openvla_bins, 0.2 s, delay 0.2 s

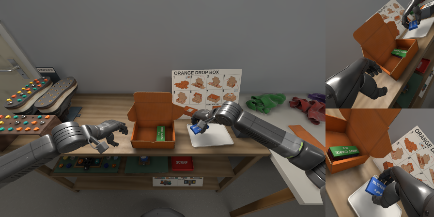R 185 97 656, 3 71 70, -44 -62 65, 43, tips 15 17 124, 21 74 125, 4 75 125, -13 75 121, -27 71 109. L -190 134 568, 14 63 76, -43 73 -53, 45, tips 15 -17 124, 21 -77 126, 4 -77 126, -12 -78 122, -28 -80 109. Base. Head 0 42. Camera 1407, 0 -72 -69

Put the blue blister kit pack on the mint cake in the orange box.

114 130 117 129 107 107 76 128 128 128 128 128 128 128 128 128 128 128 128 128 128 128 128 128 128 128 128 128 120 128 128 128 128 128 128 128 128 128 128 128 128 128 128 128 128 128 128 128 128
